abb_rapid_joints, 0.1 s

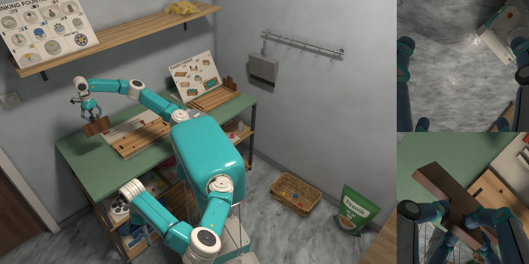R joints 105 79 -75 64 -78 113 -7, 495 -491 306, 0 0 -100, -95 -30 0, 43, tips 0 -28 122, 9 0 115, 0 29 123, -10 0 116. L joints 108 80 -72 119 -61 97 -26, 367 267 251, 0 0 -100, 0 -100 0, 126, tips 0 73 123, 73 0 123, 0 -73 123, -73 0 123. Torso joints 349. Base. Camera 311 885 1167, -23 -74 -64, -93 35 -7
T_ROB_R: MoveAbsJ [104.8,79.0,-75.0,64.1,-78.0,112.5,-7.2], vmax, fine, tool0;
T_ROB_R: g_MoveTo 43.1;
T_ROB_R: Set_thumb [0.0,-27.6,122.3];
T_ROB_R: Set_index [9.1,0.0,115.2];
T_ROB_R: Set_middle [0.0,28.8,122.6];
T_ROB_R: Set_ring [-10.3,0.0,116.1];
T_ROB_L: MoveAbsJ [107.8,80.3,-72.5,118.7,-60.5,97.4,-25.8], vmax, fine, tool0;
T_ROB_L: g_MoveTo 126.1;
T_ROB_L: Set_thumb [0.0,72.7,123.1];
T_ROB_L: Set_index [72.8,0.0,123.1];
T_ROB_L: Set_middle [0.0,-72.8,123.1];
T_ROB_L: Set_ring [-72.8,0.0,123.1];
Set_torso [348.8];
Set_base [0.0,0.0,0.0];

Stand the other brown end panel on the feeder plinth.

T_ROB_R: MoveAbsJ [104.9,78.9,-75.0,63.8,-78.1,112.6,-6.9], vmax, fine, tool0;
T_ROB_R: g_MoveTo 28.4;
T_ROB_R: Set_thumb [0.0,3.2,105.4];
T_ROB_R: Set_index [-7.7,0.0,103.5];
T_ROB_R: Set_middle [0.0,-13.0,95.6];
T_ROB_R: Set_ring [8.6,0.0,103.1];
T_ROB_L: MoveAbsJ [107.8,80.2,-72.5,118.6,-60.6,97.3,-25.8], vmax, fine, tool0;
Set_base [-9.4,3.5,-4.1];
